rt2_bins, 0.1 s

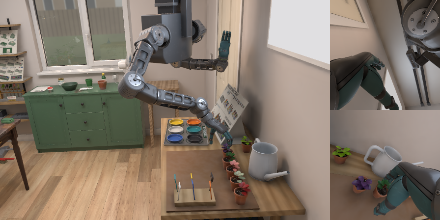R 426 -240 1040, 3 0 -100, 99 12 3, 79, tips 15 1 126, 20 96 127, 4 95 125, -12 98 122. L 235 226 1481, 35 -84 42, -1 -45 -89, 96, tips 15 12 123, 21 -106 124, 4 -106 125, -13 -107 122. Base. Camera 893 -1374 1688, -54 77 -36, 83 56 -4

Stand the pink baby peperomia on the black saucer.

0 142 117 129 128 129 128 65 128 128 128 128 127 128 128 128 128 128 128 128 128 128 128 128 128 128 0 128 128 128 128 128 128 128 128 128 128 128 128 128 128 128
